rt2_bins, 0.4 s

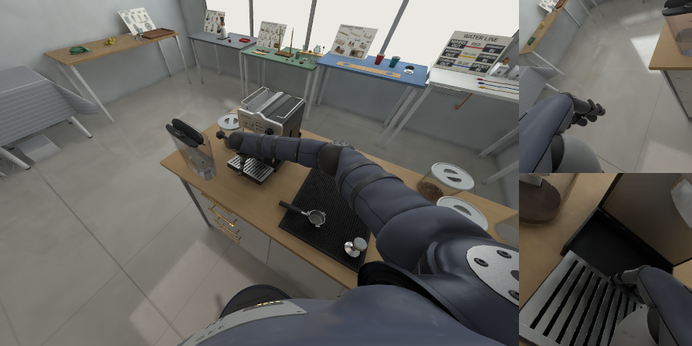R 640 -108 53, -8 14 -99, 65 -74 -16, 96, tips 16 -14 122, 22 112 122, 5 109 125, -12 109 121, -27 101 103. L 400 468 392, 0 0 -100, -100 0 0, 96, tips 15 12 123, 21 -106 124, 4 -106 125, -13 -107 122, -28 -104 102. Base. Head -15 51. Camera 124 -19 649, 61 -16 -78, -26 -97 0

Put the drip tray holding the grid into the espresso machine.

0 135 124 127 126 127 128 5 128 128 128 128 128 128 128 128 128 128 128 128 128 128 128 128 128 128 128 128 128 0 128 128 128 128 128 128 128 128 128 128 128 128 128 128 128 128 128 128 128 128
